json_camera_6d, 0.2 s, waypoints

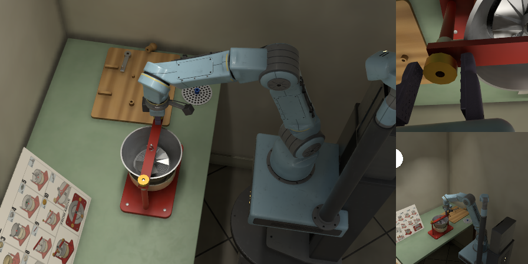R -119 -36 1547, -5 55 84, -1 84 -55, 43. Base. Camera 1473, 4 -55 -84
{"arm": {"position": [-0.119, -0.036, 1.547], "rotation": [0.999, 0.032, 0.034, -0.008, 0.836, -0.548], "gripper": 0.043}, "base": [0.000, 0.000, 0.000]}

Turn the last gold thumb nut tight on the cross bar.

{"arm": {"position": [-0.110, -0.037, 1.549], "rotation": [0.901, -0.339, 0.272, 0.432, 0.765, -0.477], "gripper": 0.043}, "base": [0.000, 0.000, 0.000]}
